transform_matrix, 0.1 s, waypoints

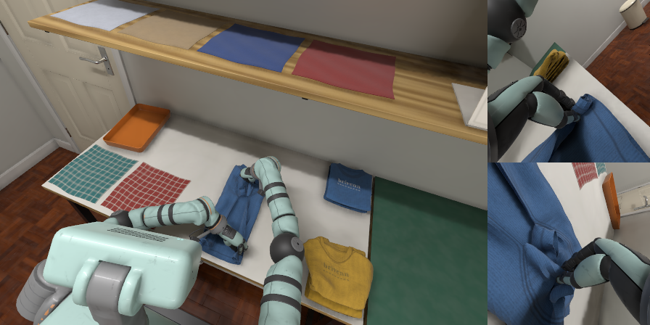R 723 9 831, 37 -14 -92, 8 99 -12, 0, tips 13 32 105, 18 44 106, 3 40 105. L 431 -60 822, 0 -24 -97, 0 97 -24, 0, tips 13 -32 105, 18 -45 106, 4 -43 106. Base. Camera 103 -170 1641, 64 22 -74, 38 -92 5
right matrix: -0.926 0.083 0.367 0.723 0.034 0.990 -0.138 0.009 -0.375 -0.116 -0.920 0.831; gripper: 0.000; thumb: 0.013 0.032 0.105; index: 0.018 0.044 0.106; middle: 0.003 0.040 0.105
left matrix: -1.000 0.001 0.002 0.431 0.001 0.971 -0.238 -0.060 -0.003 -0.238 -0.971 0.822; gripper: 0.000; thumb: 0.013 -0.032 0.105; index: 0.018 -0.045 0.106; middle: 0.004 -0.043 0.106
base: 0.000 0.000 0.000

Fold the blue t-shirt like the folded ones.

right matrix: -0.927 0.088 0.364 0.722 0.040 0.990 -0.138 0.008 -0.372 -0.113 -0.921 0.830; thumb: 0.019 0.075 0.078; index: 0.015 0.017 0.090; middle: 0.005 0.028 0.096
left matrix: -1.000 0.001 0.002 0.431 0.001 0.982 -0.187 -0.060 -0.003 -0.187 -0.982 0.823; thumb: 0.014 -0.031 0.103; index: 0.018 -0.050 0.105; middle: 0.003 -0.053 0.105
